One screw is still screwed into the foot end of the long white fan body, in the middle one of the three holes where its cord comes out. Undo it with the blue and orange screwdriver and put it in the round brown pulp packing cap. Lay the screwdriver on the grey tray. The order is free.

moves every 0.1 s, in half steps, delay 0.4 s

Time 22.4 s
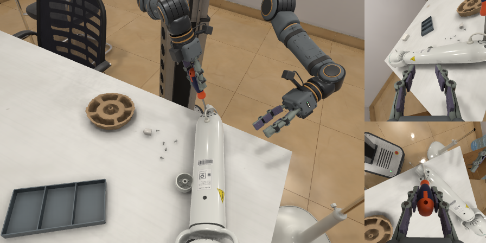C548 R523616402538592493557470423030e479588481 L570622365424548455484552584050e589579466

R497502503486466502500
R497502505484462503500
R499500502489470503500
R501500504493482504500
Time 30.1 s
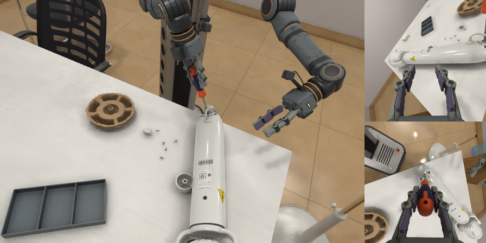C548 R523615402538592493556471423030e480587481 L570622365424548456484552584050e589579466

R498498501555636490500
R496498499553628490500
R496498501539594492500
hold
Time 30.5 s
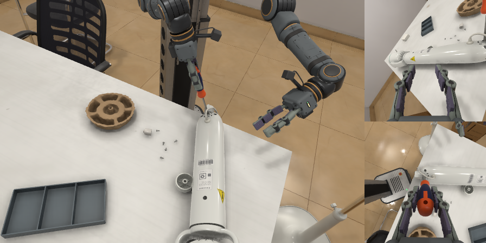C548 R523615402538592493484499401030e479588481 L570622365424548455484552584050e589579466

R499498502
hold
R501498502500502500500
hold
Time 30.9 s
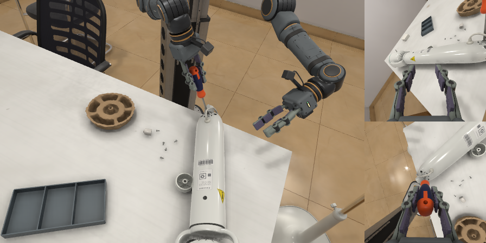C548 R522615402538592493429525435030e478588480 L570622365424548455484552584050e589579466

hold
hold
R501502502498496501500
R503506503496494501500
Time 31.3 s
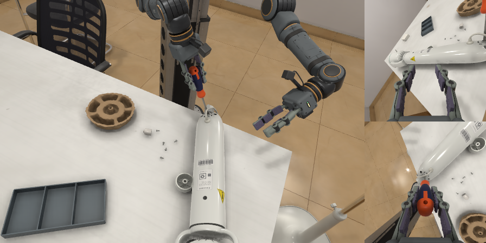C548 R522615402538592493426526438030e478588480 L570622365424548455484552584050e589579466

hold
R503502503498496501500
hold
hold
hold
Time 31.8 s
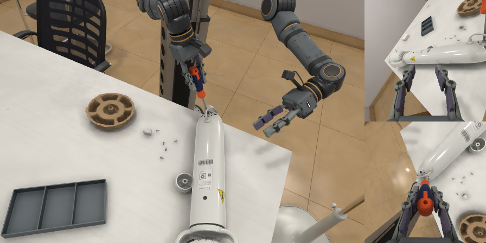C548 R522616402538592493426526437030e479588480 L570622365424548455484552584050e589579466

R502498499492476502500
R501500502475436506500
R501502502459398508500
R497502505448376509500
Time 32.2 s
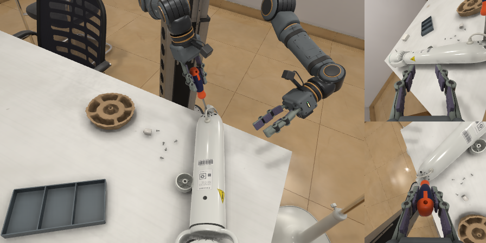C548 R523616402538592493427525436030e480587481 L570622365424548455484552584050e589579466

R497502503447368510500
R499500504445364512500
R499502504445364512500
R503500503446364514500
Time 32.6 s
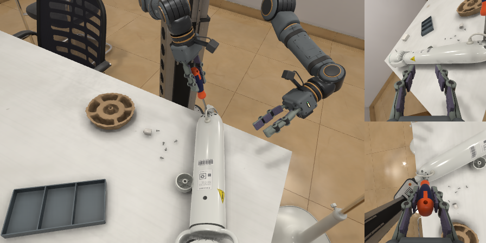C548 R523616402538592493454512412030e480587481 L570622365424548455484552584050e589579466

R499502504445364512500
R499502504445364512500
R498502507445364512500
R497502505445364512500
